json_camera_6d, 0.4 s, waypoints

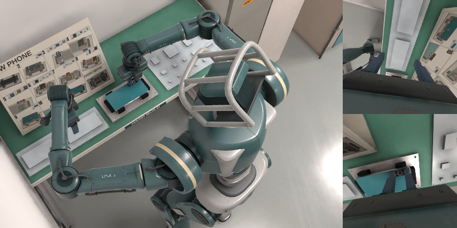R -151 -133 1934, -3 44 90, 80 -52 28, 24. L -370 27 1760, -3 44 90, -59 -73 34, 80. Base. Camera 1725, 4 -44 -90
{"right": {"position": [-0.151, -0.133, 1.934], "rotation": [-0.594, -0.731, 0.335, 0.804, -0.524, 0.281], "gripper": 0.024}, "left": {"position": [-0.370, 0.027, 1.760], "rotation": [-0.808, 0.516, -0.284, -0.588, -0.735, 0.338], "gripper": 0.080}, "base": [0.000, 0.000, 0.000]}

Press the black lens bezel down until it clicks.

{"right": {"position": [-0.149, -0.142, 1.917], "rotation": [-0.592, -0.732, 0.337, 0.805, -0.521, 0.283], "gripper": 0.064}, "left": {"position": [-0.370, 0.027, 1.761], "rotation": [-0.809, 0.514, -0.285, -0.587, -0.736, 0.338], "gripper": 0.080}, "base": [-0.001, 0.000, -0.001]}
